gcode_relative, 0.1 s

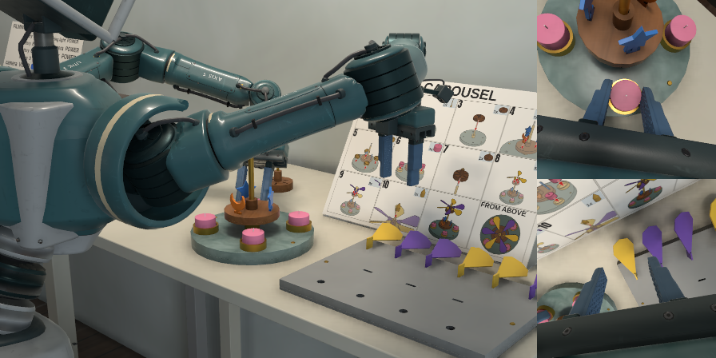R 503 -306 117, 0 0 -100, -18 -98 0, 54. L 417 -34 34, -50 -28 -82, -49 87 0, 36. Base. Camera -570 -1013 496, 69 66 -29, 68 -73 -1

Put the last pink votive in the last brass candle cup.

T2 G91 G1 X0.0 Y0.0 Z0.0 A0.0 B0.0 C0.0 S46.0
